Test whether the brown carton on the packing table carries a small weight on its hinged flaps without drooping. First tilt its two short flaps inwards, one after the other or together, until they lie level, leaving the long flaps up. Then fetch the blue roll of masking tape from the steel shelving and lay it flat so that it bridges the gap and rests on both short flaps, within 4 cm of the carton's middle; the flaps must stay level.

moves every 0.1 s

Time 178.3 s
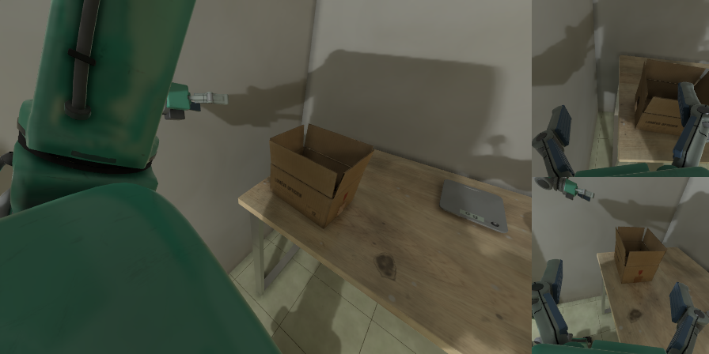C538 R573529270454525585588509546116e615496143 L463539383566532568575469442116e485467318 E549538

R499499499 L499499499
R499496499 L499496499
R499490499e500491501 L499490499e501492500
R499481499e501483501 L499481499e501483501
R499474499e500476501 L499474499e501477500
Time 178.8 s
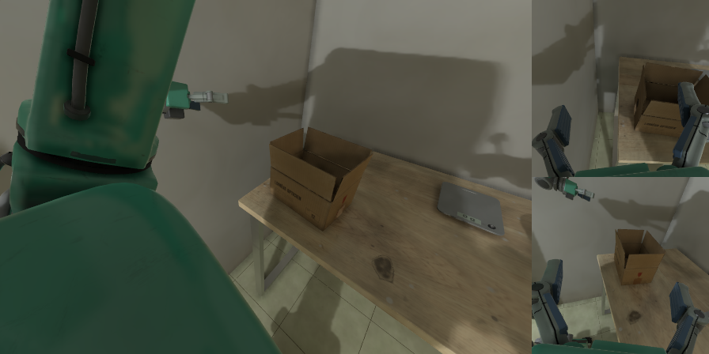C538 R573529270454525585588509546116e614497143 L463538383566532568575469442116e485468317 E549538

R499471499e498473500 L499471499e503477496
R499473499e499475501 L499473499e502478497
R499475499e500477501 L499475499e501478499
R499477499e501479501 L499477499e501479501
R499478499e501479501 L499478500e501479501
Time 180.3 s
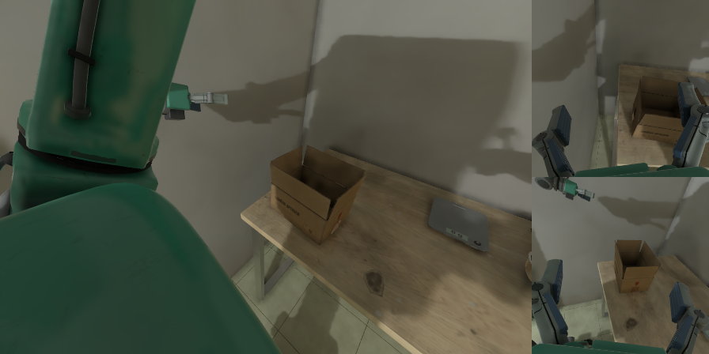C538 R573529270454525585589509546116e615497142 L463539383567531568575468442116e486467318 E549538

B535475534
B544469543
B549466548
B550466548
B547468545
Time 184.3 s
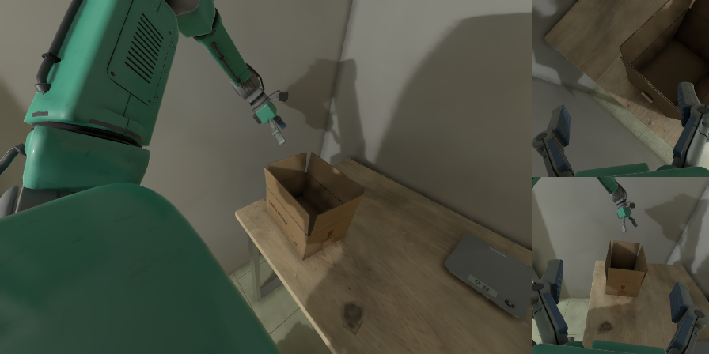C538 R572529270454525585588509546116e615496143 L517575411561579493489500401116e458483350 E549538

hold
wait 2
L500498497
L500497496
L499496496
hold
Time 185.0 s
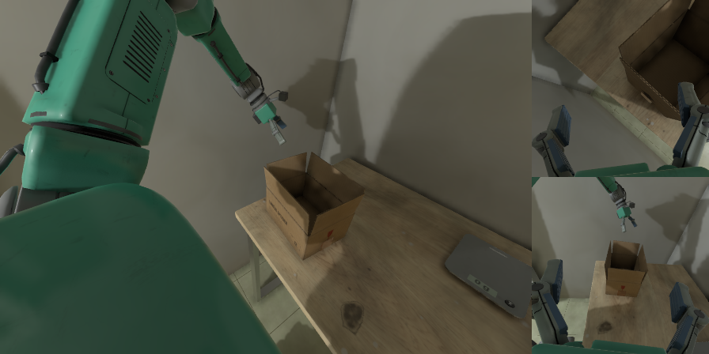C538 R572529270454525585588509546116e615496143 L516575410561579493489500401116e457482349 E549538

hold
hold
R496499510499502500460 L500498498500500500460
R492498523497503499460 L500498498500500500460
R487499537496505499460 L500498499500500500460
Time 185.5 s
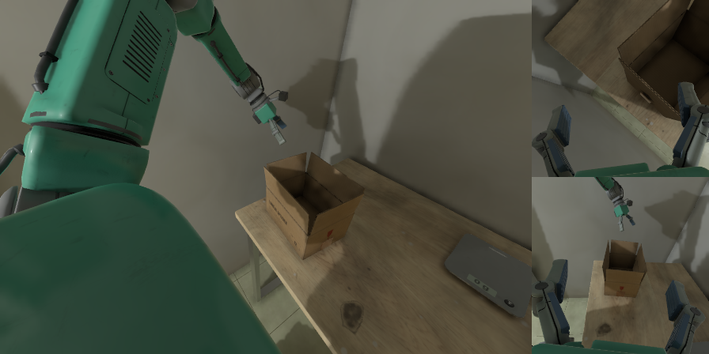C538 R571529275455527585589510544109e615494149 L516574410561579493489500401116e457482350 E549538

R484501546494508499460
R483511547492511498460 L499499500500500500460
R485519543490513497460 L499499499500500500460
R488526535489515497460 L499498498500500500460
R491529529489515498460 L499497498500501500460
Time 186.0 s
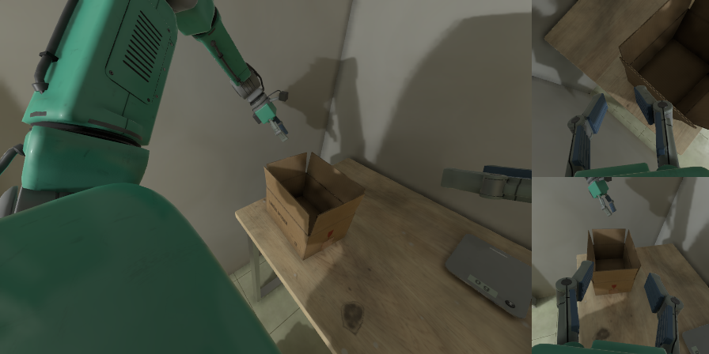C538 R563538299476544587597511521054e611484177 L516575410561579493489500401024e458482349 E549538

R492531523489515498460 L500497498500501500462
R494532521488515497460e469483550
R495534519488515497500e463483550
R495533519488516497500e461487550
R495534518488516497500e459491550
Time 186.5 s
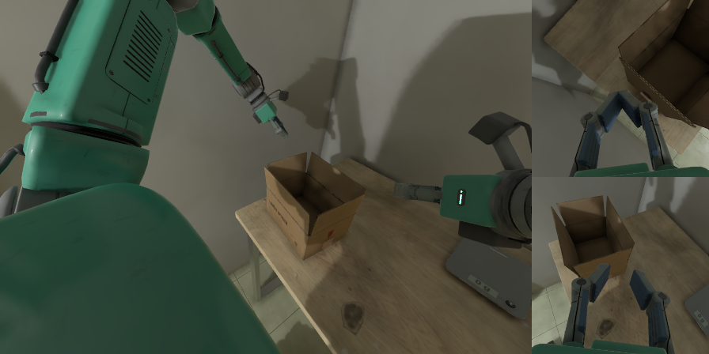C538 R561556311500562578599509492018e596476202 L517574410561579493489500401000e458482349 E549538

R495533517488515497500e456494549 L500498498
R495533517489514497500e455499547
R495532516489514498500
R495527513491512498500
R496519509493509498500
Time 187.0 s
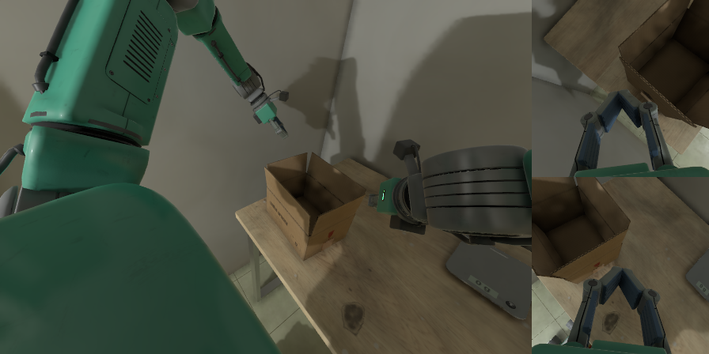C538 R558573320520575563595501468000e576477224 L517575410561579493489500401000e458482348 E549538

R498510503496505499500
hold
hold
R501498498
hold
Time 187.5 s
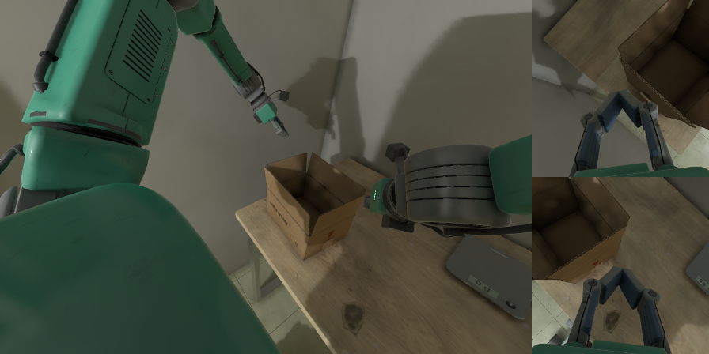C538 R558574320522577560594500465000e573478227 L517575410561579493489500401000e458482348 E549538

R500501499 L500500498
R503510502 L502509499
R508521506 L506521499
R513534511e515531522 L510534501500499500500
R516541514e523542524 L513541501
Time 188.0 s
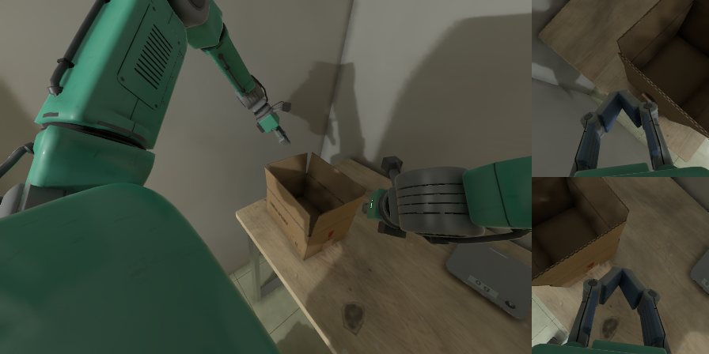C538 R562585324522577560594500465000e576484232 L520585410561579493489500401000e461486352 E549538

R514541517e522546524 L513540498
R508534519501500500500e518545521 L513533493
R498521521e510539519 L511520487
R491509523e506536517 L510509483501500499500
R487500525e504534515 L510500480
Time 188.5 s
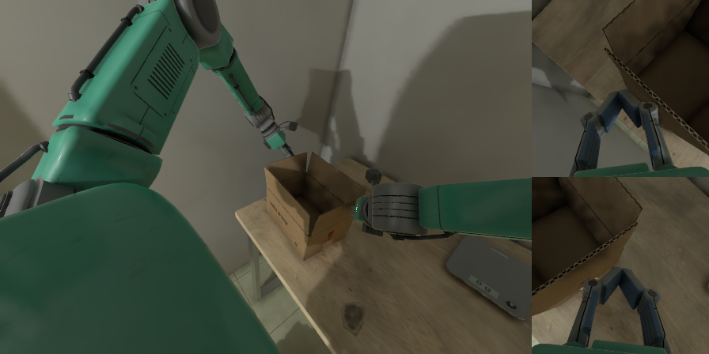C538 R563598336522577560594500465000e584504242 L526598405562579493489500401000e463494356 E549538

R486498525e499532515 L510498478
R485497525e495530515 L513496475
R485498525e491530516 L514497473
R485502525e491534515 L514501472
R486506525e490540515 L514506472
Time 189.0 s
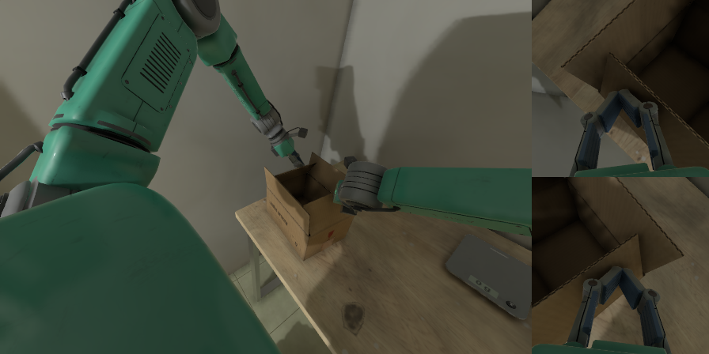C538 R555599350522577560594500465000e582520249 L533599393562579494489500401000e464491354 E549538

R487511523e488543515 L513511474
R488515520e485542514 L512515476
R490517515e486537510 L509516481
R492517511e487534508 L506516485
R495515507e491534505 L504515489e502510506
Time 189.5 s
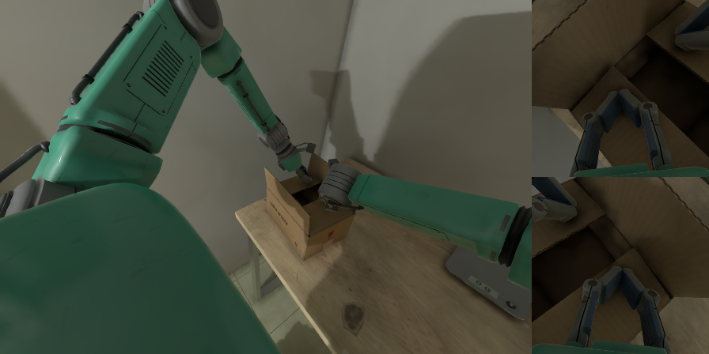C538 R550608360522577560594500465000e576538254 L538608384562579494489500401000e464495357 E549538

R497513504e494535502 L503513491e501516509
R499507501e496525501 L503507494e500512507
R500502499 Le501507504
L500501498
hold
R500499498 L500499499
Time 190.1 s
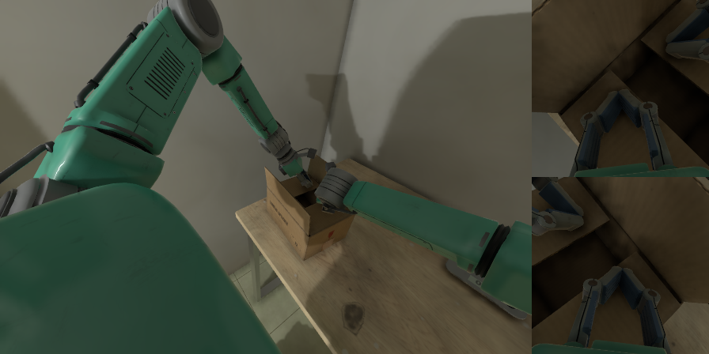C538 R550610361522576561594500465000e576547255 L539610383562578494489501401000e463498359 E549538

R501488496 L499489501
R503474493 L497475503
R504458490 L496458505
R504448487 L495447506500500501500
R506444485 L495443507
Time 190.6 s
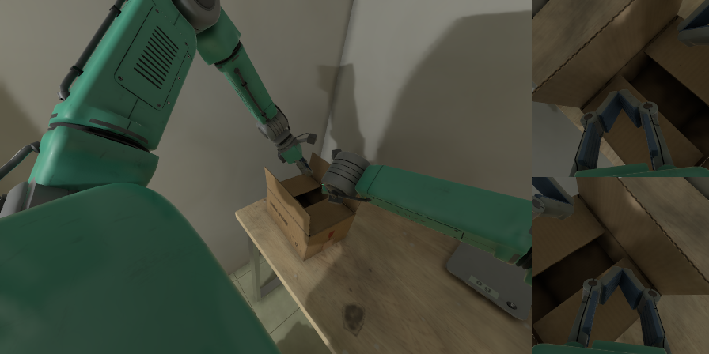C538 R551596358522576561594500466000e582538252 L537596385561579494489500401000e465487350 E549538

R509446483500500500540 L495445505500499500540
R515455475500501500540 L498457498500497500540
R522467466500503500540 L500470491500494500540
R529481457500504500540 L503481486500493499540
R532491454500504500540 L503488484500494499540e492493493
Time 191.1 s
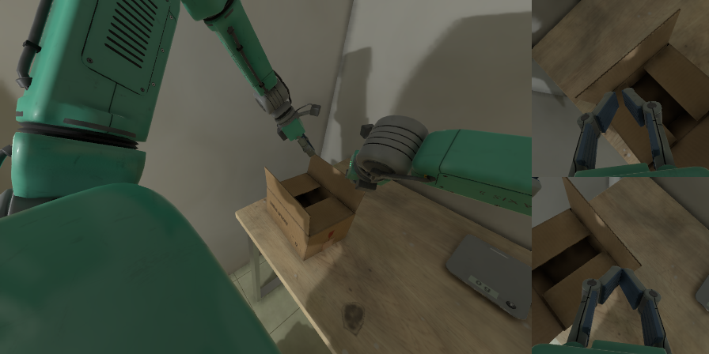C538 R560576344524576560593500463009e596524241 L536577384562578498497500400020e465473338 E549538

R533496453500504500540 L504492482500493499532
R533496453500504500518 L503494480500492499500
R533496452500505500500 L504494479500492499500
R533496451500505499500e530498462 L504495479501492499500
R533497452500504499500 L504495479501492499500
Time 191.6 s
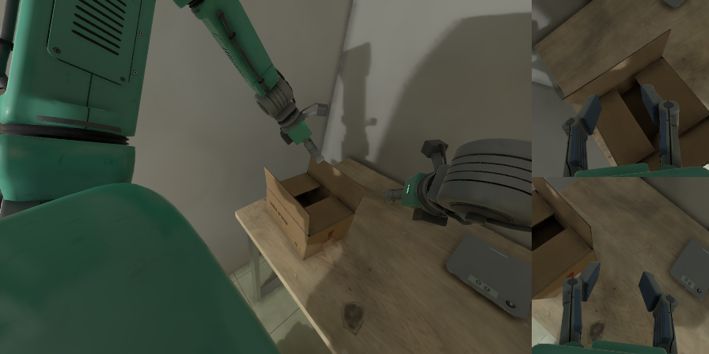C538 R577574320529575559590500456052e613519222 L538574375563577507510500401052e459469335 E549538

R533497453500504500500 L504495480500492498500
R533496452500505500500 L504495480500493498500
R533496452500505500500 L504495480500492499500
R533497452500505500500 L503495479500492499500
R533497452500504500500 L504495479500492499500
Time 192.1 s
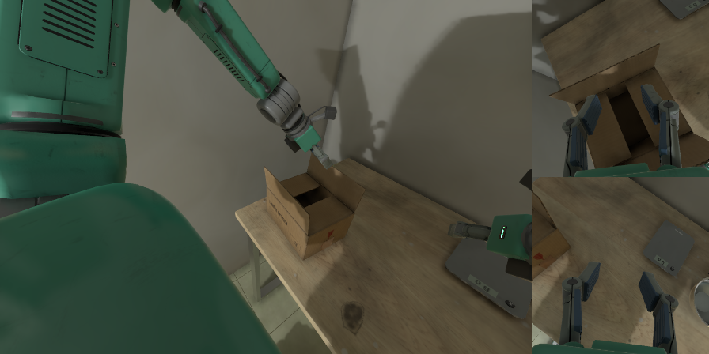C538 R594572297533574558586501449052e625518197 L540572365563576516525500403052e448471339 E549538

R533496453500504499500 L504495479500492499500
R532496453500505499500e511506447 L504494479501492499500
R533496452500505500500 L504494479501492499500
R533496452500504500500 L504495480500492499500
R533496452500504500500 L504495479500493499500
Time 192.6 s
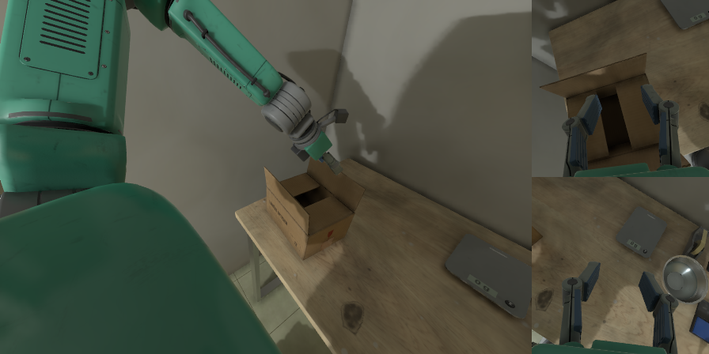C538 R610570273538574556582501443052e629520168 L542570356561575526539500408052e442477345 E549538

R531496454500504500500 L504494480500493498500
R526496461500504500500 L503495483500493498500
R521496470500503499500 L502496487500495499500
R511498483 L501498493
R503499494 L500499497500499500500
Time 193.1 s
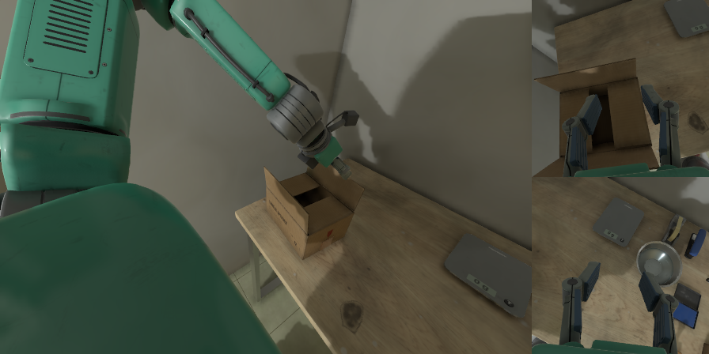C538 R622569256541573554579501439052e626524146 L544569349560573532547500412052e445477346 E549538

hold
hold
hold
hold
R498497499 L498499500
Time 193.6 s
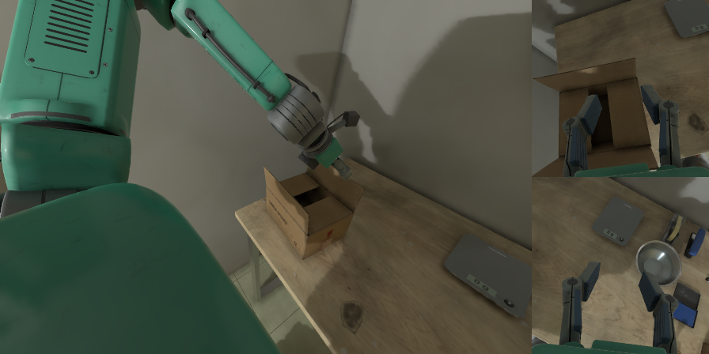C538 R623569256542573554579500439052e626524146 L544569349560573532548500412052e445477346 E549538

R498496499 L498499501
R498497499 L498499501
hold
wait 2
E494498
E473493
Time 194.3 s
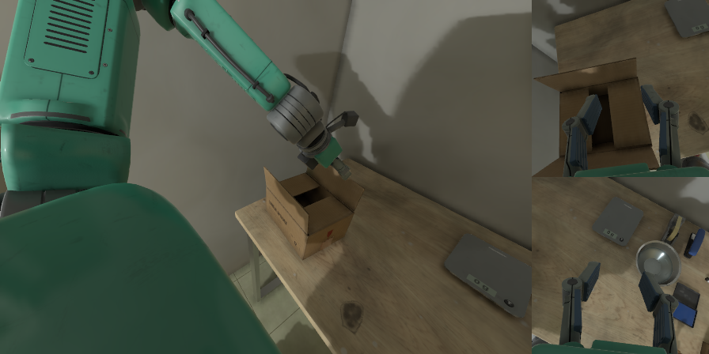C538 R622569255542573554579500439052e626524146 L544569349560573532548500412052e445477346 E549538

E441486
E406477
E378471
E362466
E361466
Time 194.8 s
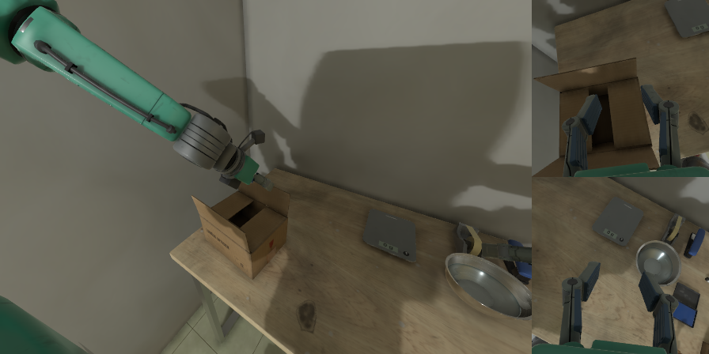C533 R603571300518573566596500474052e649526200 L495571357543573552578500437052e405479316 E527532

E375469
E403477
E440486
hold
hold
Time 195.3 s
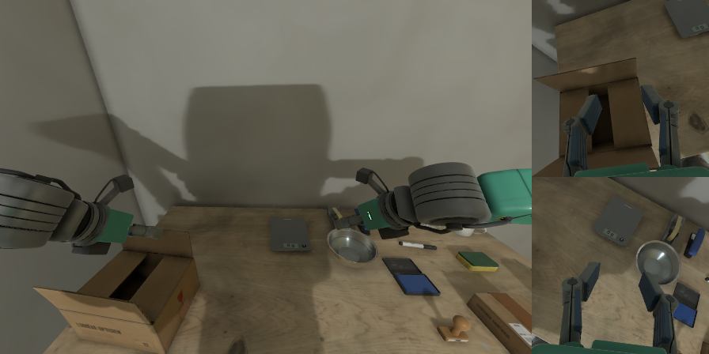C525 R550573344480573565596500529052e642528284 L428574335509573567599500488052e373482253 E495524

hold
hold
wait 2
B500499500
B500499496
B499499490
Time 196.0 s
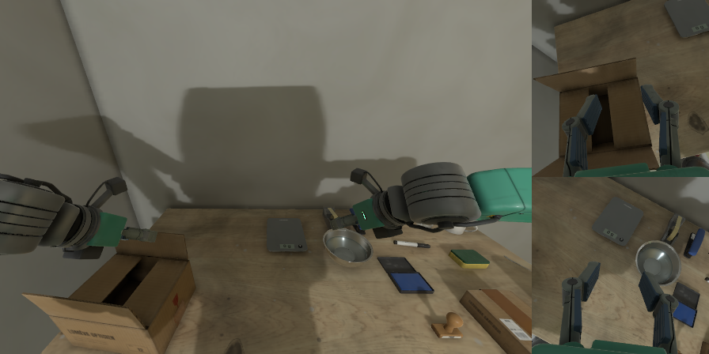C525 R549573345479573565595500530052e641528285 L427574334508573567599500489052e373482252 E494524

B498499482
B498498474
B497498466
B496498459
B496497453
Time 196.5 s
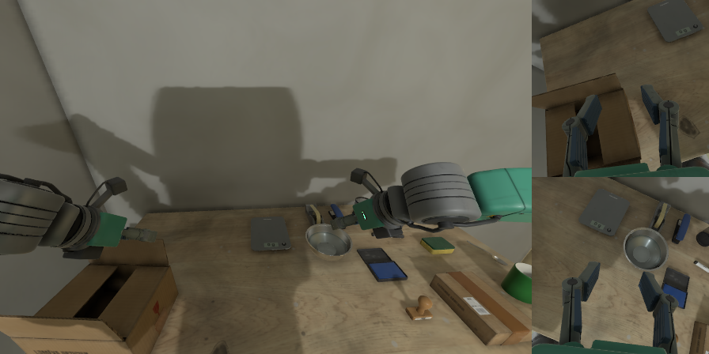C525 R549573345480573565595500530052e641528285 L427574334508574567599499489052e373482251 E494524

B496497446
B495496440
B494496434
B494496430
B493496425
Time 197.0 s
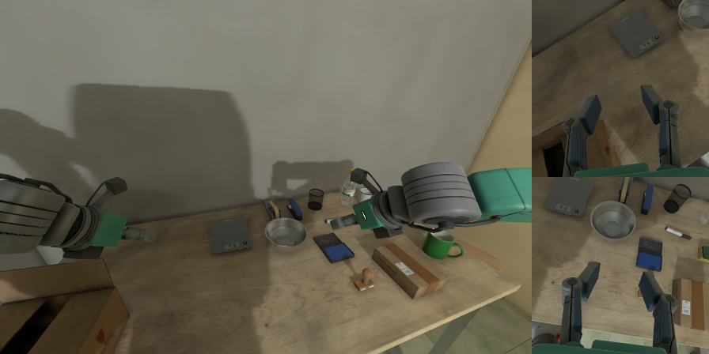C525 R549573345479573565595500530052e643528281 L427574334508574567599500489052e375482254 E494524

B493496421
B492495418
B492495416
B492495414
B493495412
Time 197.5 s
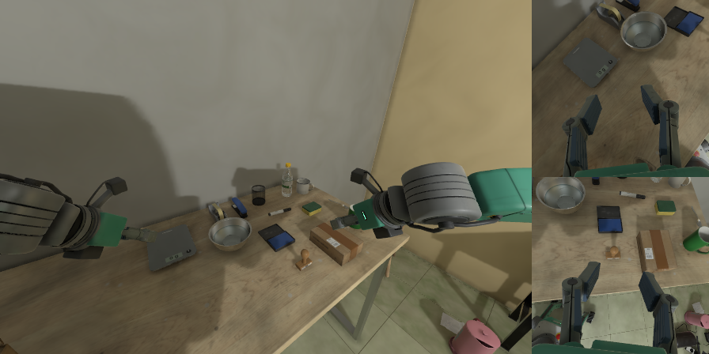C525 R549573345479573565595500530052e641528285 L427574334508574567599500489052e373482251 E494524

B493495412
B492495412
B492495413
B492495415
B493496418
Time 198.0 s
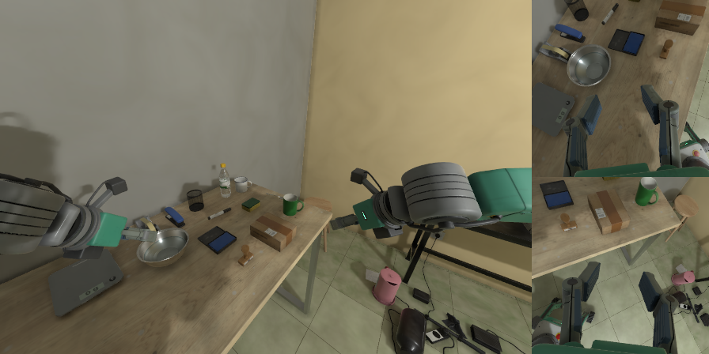C525 R549573345479573565595500530052e641528285 L427574334508574567599500489052e373482251 E494524

B493496420
B493496424
B493495428
B494496433
B495496439
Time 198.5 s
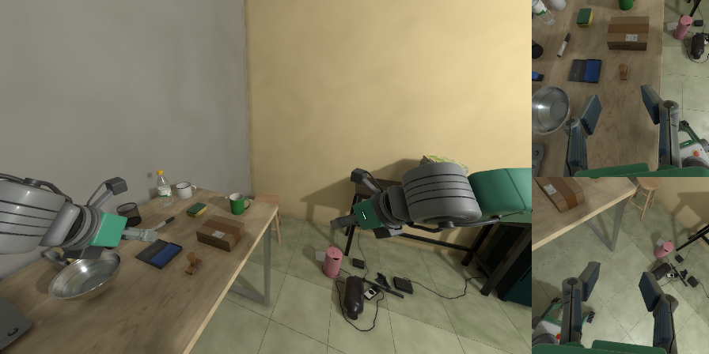C525 R549573345479573565595500530052e641528285 L427574334508574567599500489052e373482252 E494524

B495497445
B496497451
L498499498 B496498458
B497498465
B498498472
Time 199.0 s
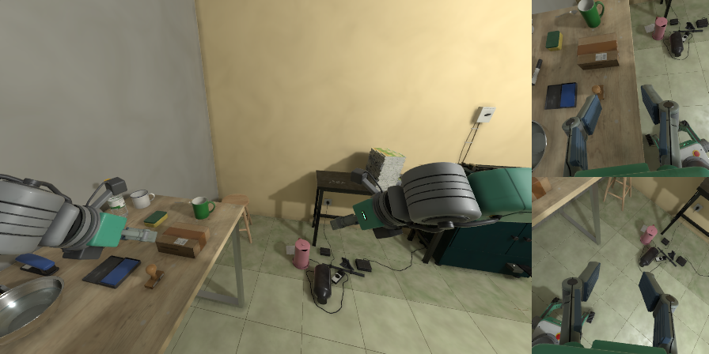C525 R549573345479573565595500530052e640528285 L427574334508574567599500489052e373482251 E494524

B499499479
B499499487
hold
B502498495
B506497488
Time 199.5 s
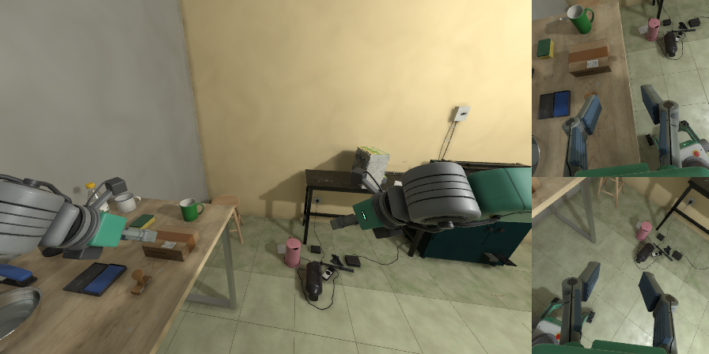C525 R549573345479573565595500530052e641528285 L427574334508573567599500489052e373482252 E494524

B510494479
B514490471
B518487462
B522485454
B525483447
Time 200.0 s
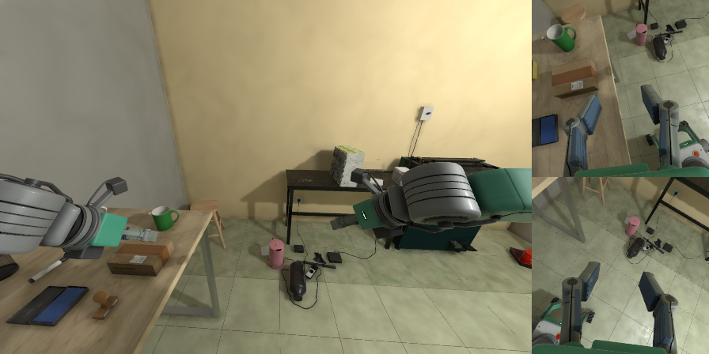C525 R549573345480573565595500530052e644529284 L428574334508573567599499489052e376482256 E494524

B528480440
B531478434
B533476428
B535474423
B536473420
